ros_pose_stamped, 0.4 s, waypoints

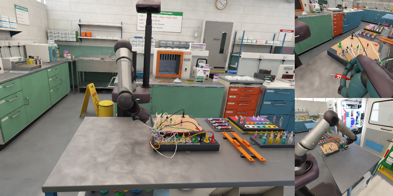R 453 84 81, -51 -16 -85, -34 94 3, 1, tips 18 34 107, 19 55 108, 7 45 63, -10 43 56, -22 42 51. Base. Camera 1384 43 506, -95 9 -30, 7 100 5
pose: {position: {x: 0.4529, y: 0.0840, z: 0.0810}, orientation: {x: 0.171, y: -0.945, z: 0.033, w: 0.276}}
gripper: {position: 0.0007}
thumb: {thumb_x: 0.0178, thumb_y: 0.0342, thumb_z: 0.1068}
index: {index_x: 0.0186, index_y: 0.0550, index_z: 0.1081}
middle: {middle_x: 0.0067, middle_y: 0.0449, middle_z: 0.0627}
ring: {ring_x: -0.0099, ring_y: 0.0431, ring_z: 0.0556}
little: {little_x: -0.0219, little_y: 0.0422, little_z: 0.0509}
base: {forward: 0.0000, left: 0.0000, turn_left: 0.000}

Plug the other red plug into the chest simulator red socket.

pose: {position: {x: 0.4602, y: 0.0843, z: 0.0919}, orientation: {x: 0.171, y: -0.945, z: 0.033, w: 0.276}}
gripper: {position: 0.0006}
thumb: {thumb_x: 0.0185, thumb_y: 0.0427, thumb_z: 0.1024}
index: {index_x: 0.0207, index_y: 0.0470, index_z: 0.1037}
middle: {middle_x: 0.0067, middle_y: 0.0447, middle_z: 0.0624}
ring: {ring_x: -0.0100, ring_y: 0.0434, ring_z: 0.0555}
little: {little_x: -0.0213, little_y: 0.0414, little_z: 0.0517}
base: {forward: 0.0000, left: -0.0001, turn_left: 0.000}
